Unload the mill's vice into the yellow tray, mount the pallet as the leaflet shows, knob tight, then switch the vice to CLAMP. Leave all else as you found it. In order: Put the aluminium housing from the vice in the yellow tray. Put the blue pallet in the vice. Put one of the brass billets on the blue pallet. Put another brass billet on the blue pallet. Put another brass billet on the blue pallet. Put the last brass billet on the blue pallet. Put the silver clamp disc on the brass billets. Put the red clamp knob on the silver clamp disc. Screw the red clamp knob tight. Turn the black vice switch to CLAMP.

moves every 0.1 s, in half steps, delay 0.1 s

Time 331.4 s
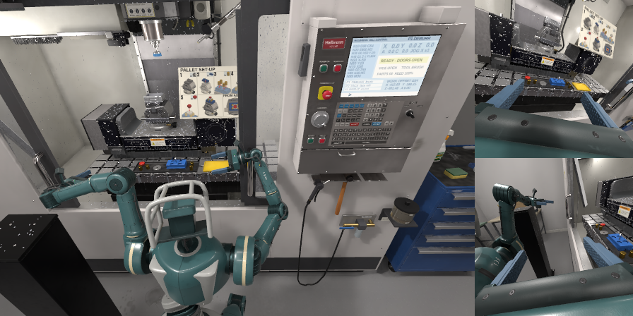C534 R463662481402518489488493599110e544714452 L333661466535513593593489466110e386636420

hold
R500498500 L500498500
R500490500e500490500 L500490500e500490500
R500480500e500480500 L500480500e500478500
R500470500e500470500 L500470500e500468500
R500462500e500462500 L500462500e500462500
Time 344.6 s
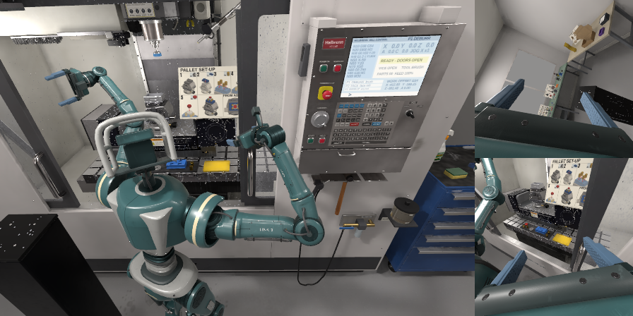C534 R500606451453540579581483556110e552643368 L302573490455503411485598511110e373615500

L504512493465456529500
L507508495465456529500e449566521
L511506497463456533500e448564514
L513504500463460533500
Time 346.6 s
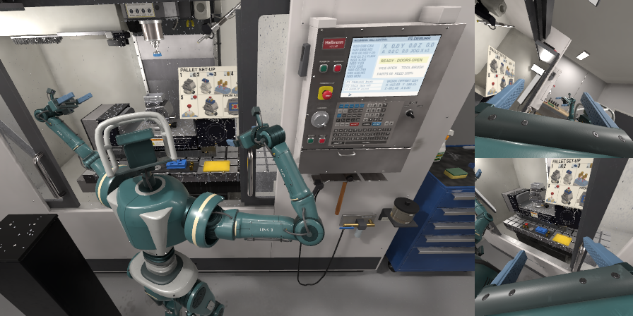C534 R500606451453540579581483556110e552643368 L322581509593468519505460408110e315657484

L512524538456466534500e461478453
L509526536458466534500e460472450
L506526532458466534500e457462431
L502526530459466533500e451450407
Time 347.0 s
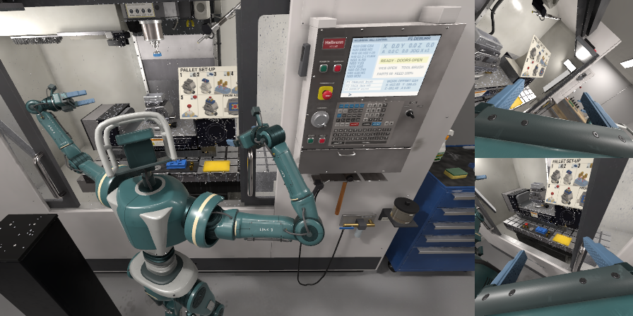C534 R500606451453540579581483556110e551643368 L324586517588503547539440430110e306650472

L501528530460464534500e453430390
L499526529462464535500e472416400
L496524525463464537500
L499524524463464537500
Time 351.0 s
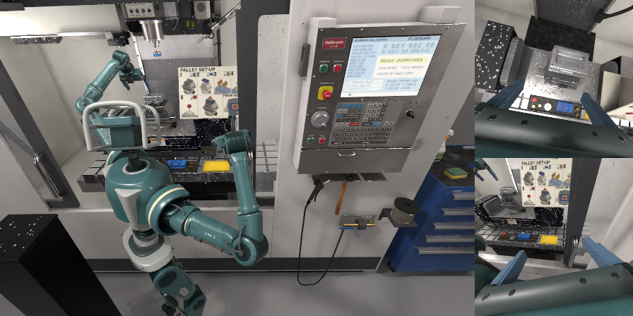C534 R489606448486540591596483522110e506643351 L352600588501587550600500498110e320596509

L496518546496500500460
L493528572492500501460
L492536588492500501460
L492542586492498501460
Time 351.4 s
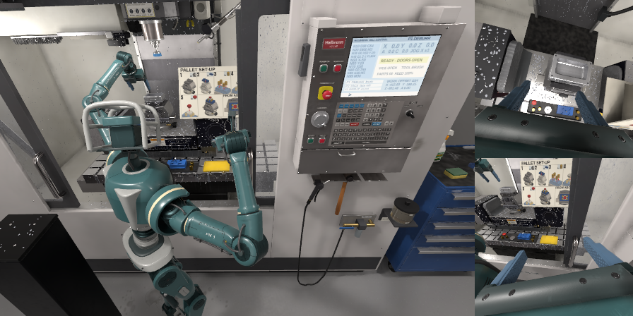C534 R489606448486540591596483522110e506643352 L351605602501589545600500498079e327596518

L493544576494498499460
L495546552498500500460
L497552534
L498548516
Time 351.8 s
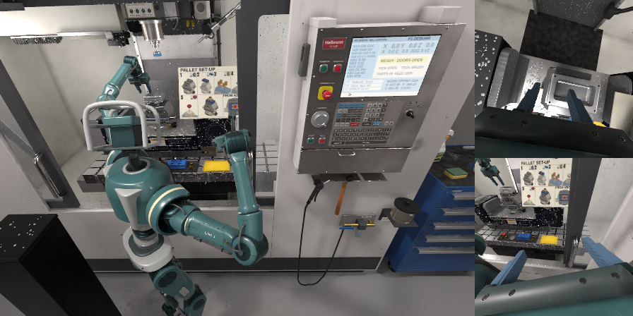C534 R489606448486540591596483522110e506643352 L350616614500591542600500499043e333600527

L499538506
L500522502
L500508500
hold
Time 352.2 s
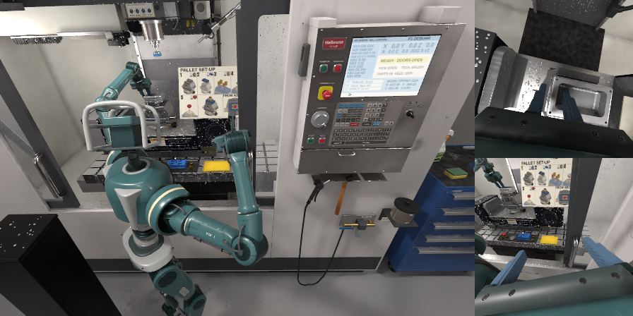C534 R489606448486540591596483522110e506643352 L350621615501591542600500499030e329602526

L500500500500500500470
hold
hold
hold
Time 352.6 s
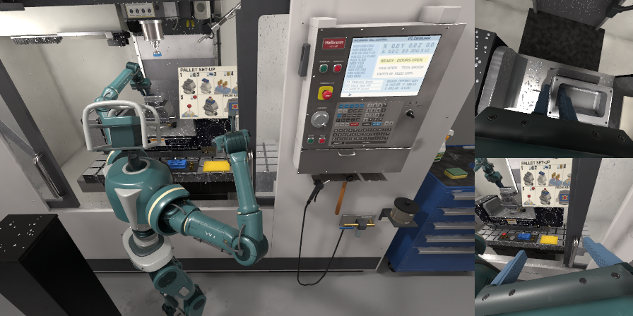C534 R489606448486540591596483522110e506643352 L350621615501591542600500499011e329602526

hold
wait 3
L500476498
L503452492500502500500
L506438462500506498500
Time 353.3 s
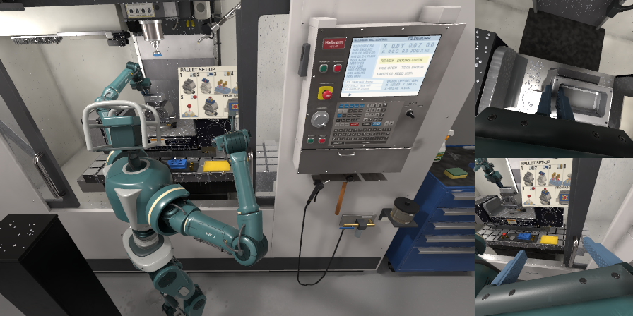C534 R489606448486540591596483522110e506643352 L349619615500591542600501499011e332601527

L507444430500510498500
L505468406500514498500
L504502398498516498500
L505536402496516498500e408544453
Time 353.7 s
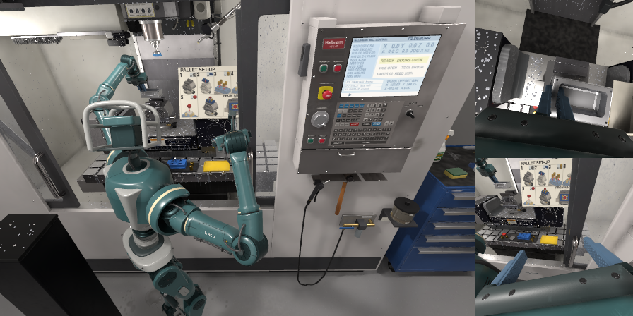C534 R489606448486540591596483523110e506643352 L351610600503591542600501490011e321600516

L507556410496516498500e415560466
L507570422496516498500e424568473
L509580431496516498500e436570480
L510588441496516498500e445572483
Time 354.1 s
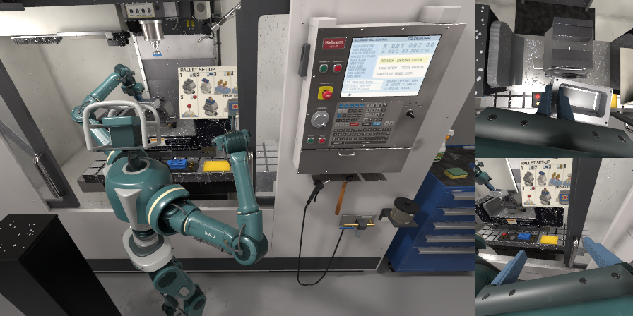C534 R489606448486540591596483523110e506643352 L352623582509591541598501478011e304613510

L511594447496516498500
L511594453496514498500
L512596455496512500500
L512594457498510500500
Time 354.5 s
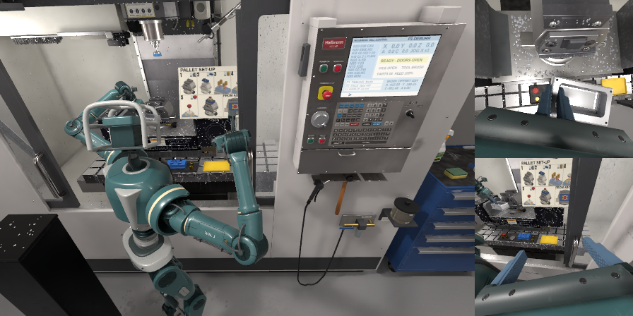C534 R489606448486540591596483523110e506643352 L354643571513591538595500468011e295627504

L512594459498510498500
L514596463498510498500
L515596467498510500500
L523594470498508500500
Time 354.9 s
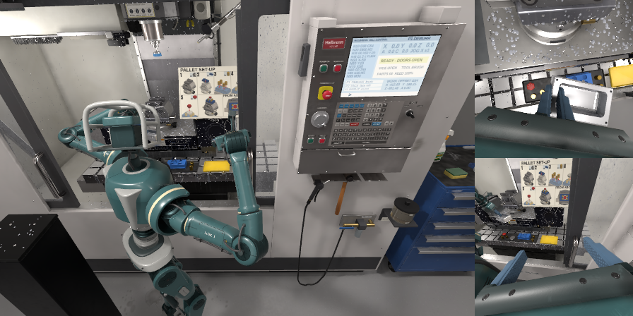C534 R489606448486540591596483523110e506643352 L357665563515592537592501461011e291631496

L535588475
L558574485498498498500
L581556498498492500500
L596538505498488500500e543526621
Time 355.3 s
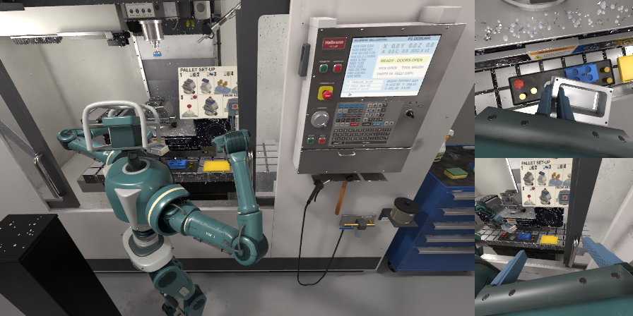C534 R489606448486540591596483522110e506643352 L366683559515592537592501460011e294631505

L600526506498486500500e556552632
L602520502500486498500
L603516498500486498500
L605512496500484498500
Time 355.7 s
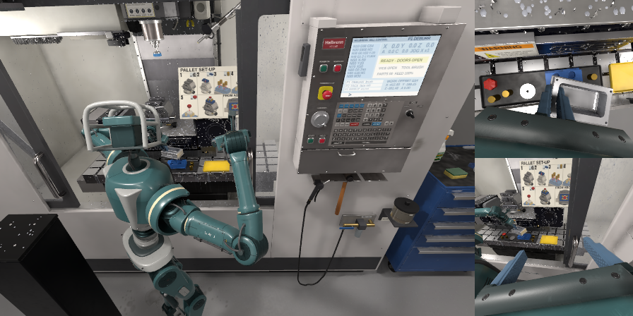C534 R489606448486540591596483522110e506643352 L388689559511592538595501470011e310647533

L607510496502484498500
L609508498502484498500e640588574
L607508498502484498500e636548553
L606506500502484498500e623512540
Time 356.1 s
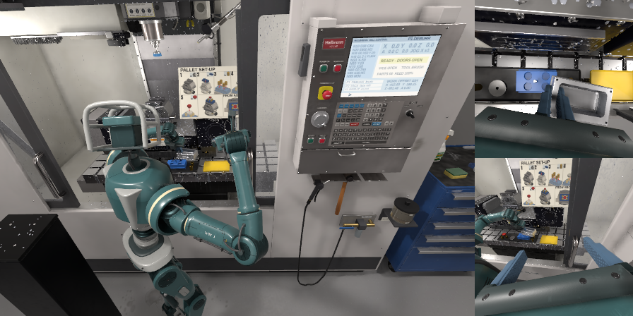C534 R489606448486540591596483522110e506643351 L410691559506591540599501483011e339665549

L604508502502486498500e608486530
L600512506502486496500e599476519
L594520509502488496500e585472512
L579528510500490496500e568470506
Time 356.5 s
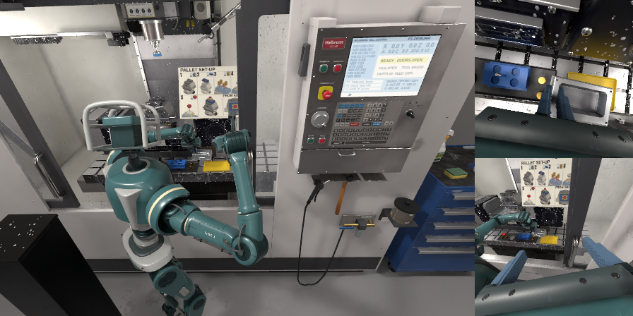C534 R489606448486540591596483522110e506643352 L432694560501591542600501495011e362661554

L562536508500492498500e554486501
L540542506e530502499
L522546504
L512544505
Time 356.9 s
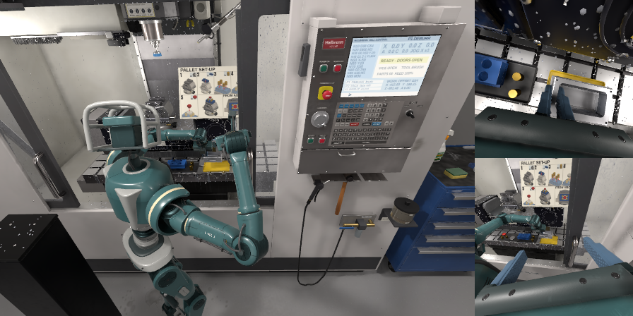C534 R489606448486540591596483522110e506643352 L444702561499591542600501499011e371661554

L510538505
L506524501
hold
hold
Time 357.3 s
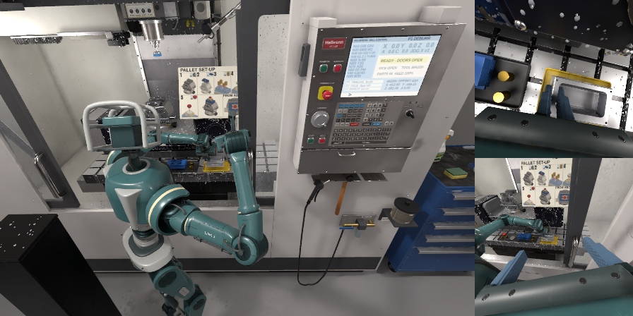C534 R489606448486540591596483522110e506643352 L445709562500591542600501499011e371663553

hold
L504510500500500496500
L508522503
L506526501
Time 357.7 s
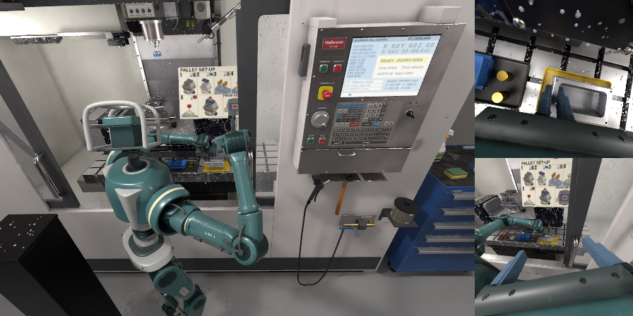C534 R489606448486540591596483522110e506643352 L446711562501591542600500499011e371665553

L504522500
L502522498
L500518498
L498514498
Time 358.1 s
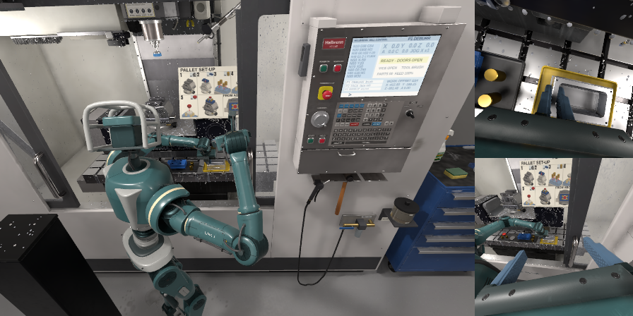C534 R489606448486540591596483522110e506643352 L447716562502590543600498499011e372666553

hold
hold
L498516500498502504517
hold
hold
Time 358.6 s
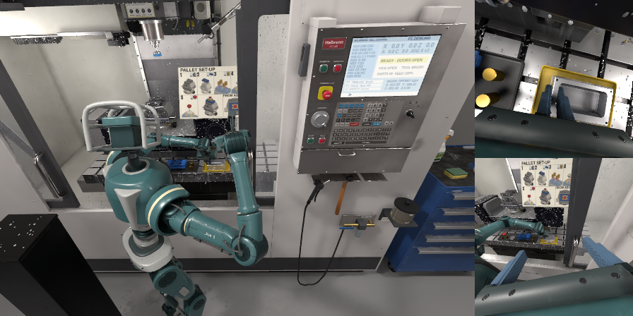C534 R489606448486540591596483522110e506643352 L447717562501591542600500499016e372667553

hold
hold
hold
L500496500
L500474500
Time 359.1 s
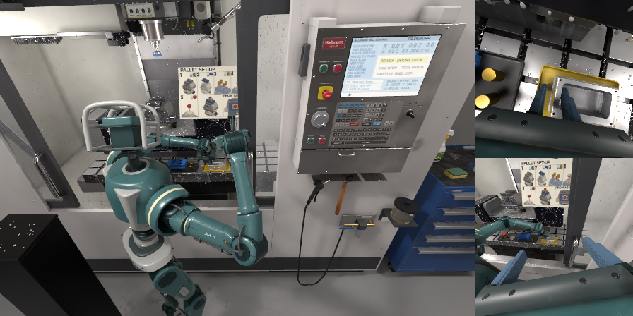C534 R489606448486540591596483522110e506643352 L447717562501591542600499498028e372666553

L486448497502500500503
L461436492504498500500
L436438492504498500500
L418448494
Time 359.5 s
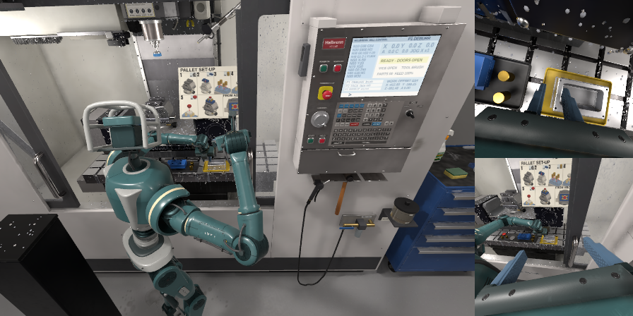C534 R489606448486540591596483523110e506643352 L441706561501590544600499499031e365662554

L404462499502500500500
L397474504
L395484506
L393492508
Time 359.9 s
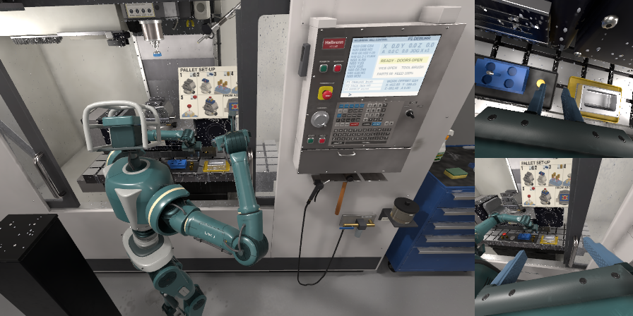C534 R489606448486540591596483523110e506643352 L421698562501589546600499499031e344658552

L395502510
L399514510
L413522508
L435526506
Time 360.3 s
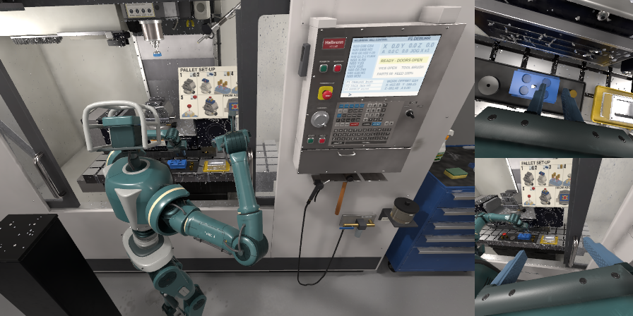C534 R489606448486540591596483523110e506643352 L399700564501589546600500499031e321654542

L461520504
hold
hold
L500500500
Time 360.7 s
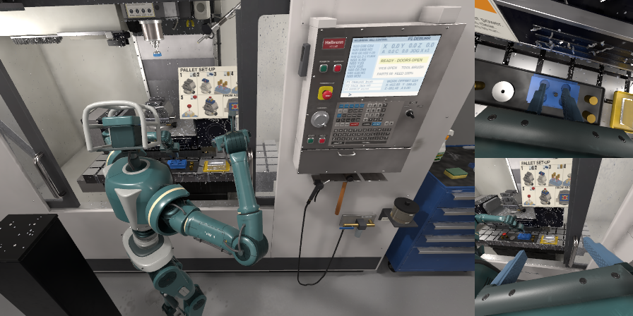C534 R489606448486540591596483522110e506643352 L392703565501589545600500499031e316653539

hold
L503500506504500500500
L512500517508500501500
L514502519508500501500
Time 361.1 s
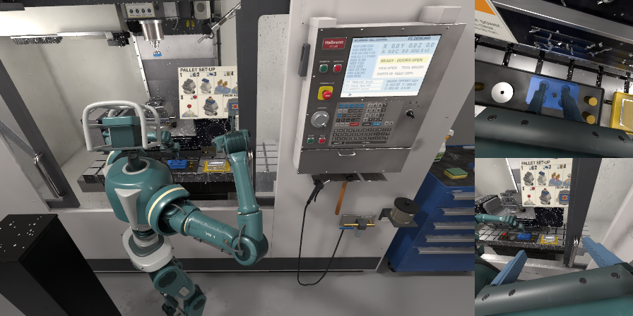C534 R489606448486540591596483522110e506643352 L393703567500588548600500499031e317653539

hold
L502500502502500498500
hold
hold
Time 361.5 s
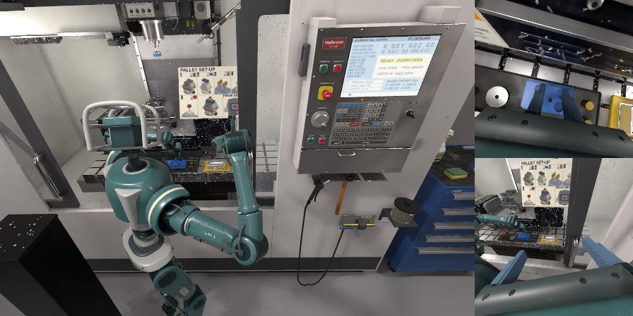C534 R489606448486540591596483522110e506643352 L394703568501587550600499499031e318654540

L497512492
L496526484
L497532488
L500530496
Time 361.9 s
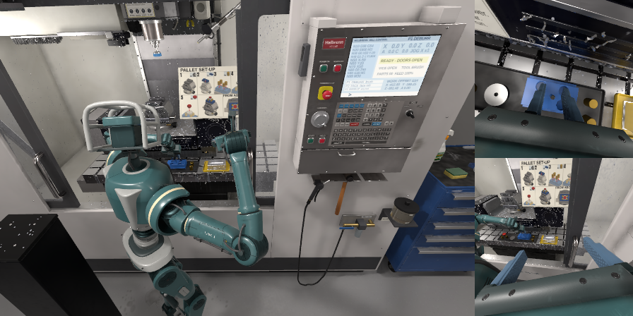C534 R489606448486540591596483522110e506643352 L393707566501587550600499499031e318654540

L500520500
L500508500500500502500
hold
L500500500500500500469
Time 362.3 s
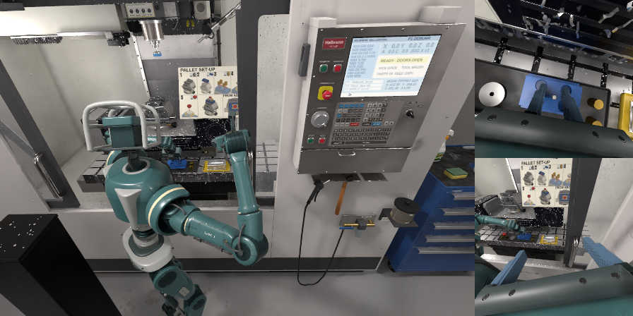C534 R489606448486540591596483522110e506643352 L394710566500587550600500499031e318655540

hold
hold
hold
hold
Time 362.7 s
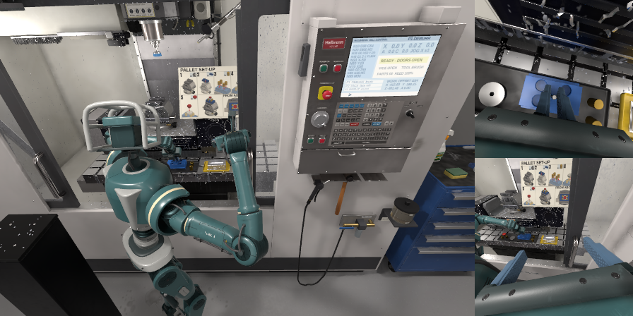C534 R489606448486540591596483522110e506643352 L394710566501587550600500499008e318655540

hold
hold
hold
L500474500
L496448500
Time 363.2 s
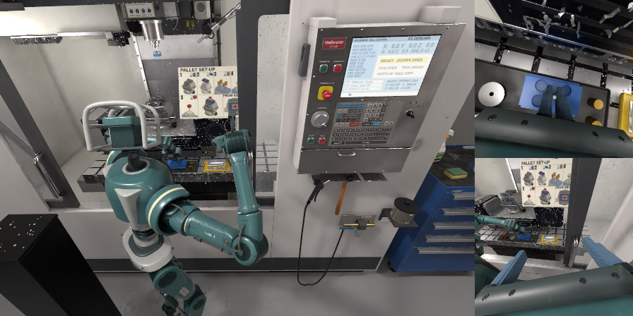C534 R489606448486540591596483522110e506643352 L393709566501587549600500499008e318654540

L478428498498500500500
L457420492496500500500
L433420490496500498500
L416430492496500498500e429480425
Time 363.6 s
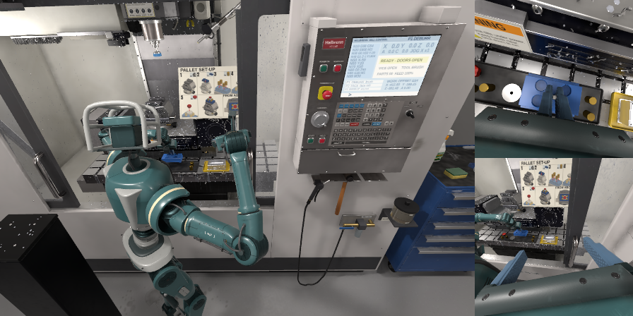C534 R489606448486540591596483523110e506643352 L385693565501588547600500499008e309649532

L408442495496500500500
L404448497
L406448493504500500500
L413442488510500499500
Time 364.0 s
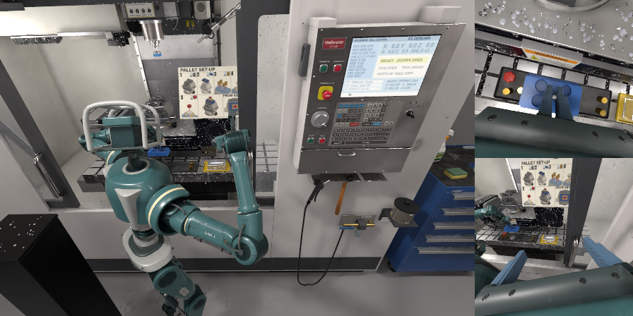C534 R489606448486540591596483523110e507643352 L364682564501588547600500499008e294647513

L446422495e476510454
L479402508e504508516
L500392518e523490552
L506390523e529472557
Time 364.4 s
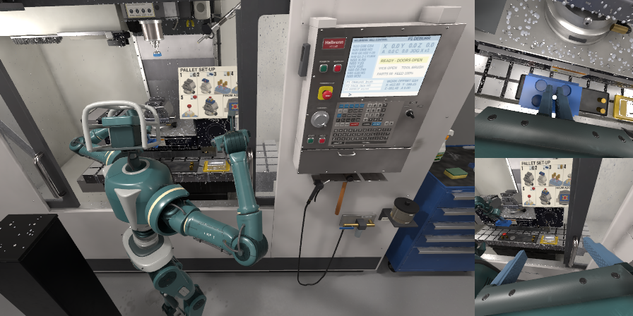C534 R489606448486540591596483522110e506643352 L357663565501587549600500499008e294647511

L508392523502502500500e535466558
L510398525e544472564
L510416523502500500500e539476554
L508434519e525468529
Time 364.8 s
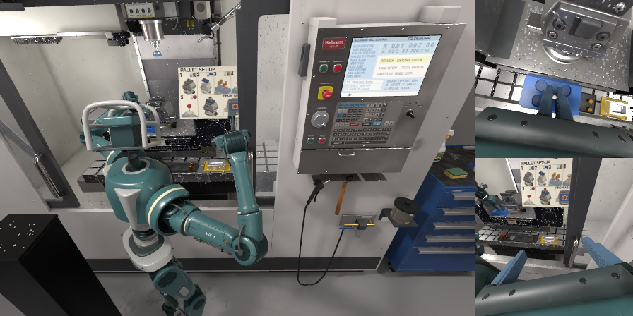C534 R489606448486540591596483522110e506643352 L358642570501587549600500498008e302641524

L504442516e515456507
L504440516e507440489
L508422525e508396461
L511404537e522364442
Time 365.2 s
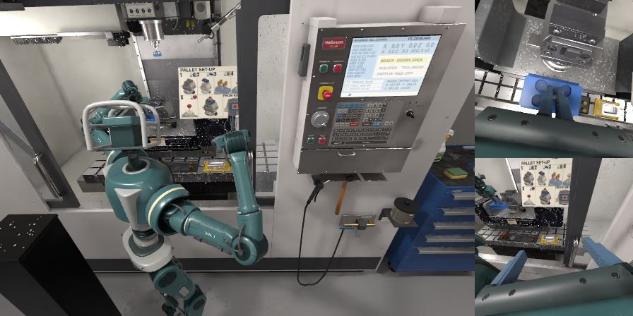C534 R489606448486540591596483522110e506643352 L359629575500587549600500499008e305626521

L513400549e543368448
L512408559504502498500e559398475
L509428575
L506452589
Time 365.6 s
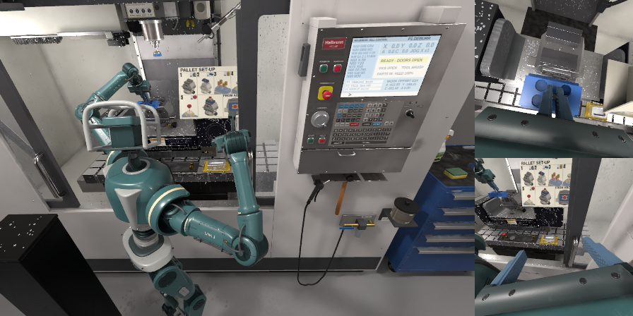C534 R489606448486540591596483522110e506643352 L362611587501587549600500498008e316603516

L501482593
L500502588
L498510580
L498512568e539508538
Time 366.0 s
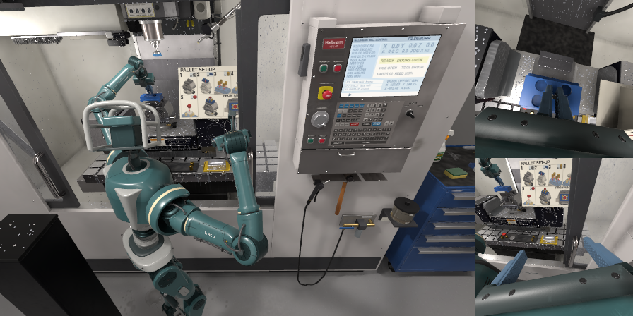C534 R489606448486540591596483522110e506643352 L363611606501587549600500498008e329600524

L497512554
L496510542
L498504524
hold
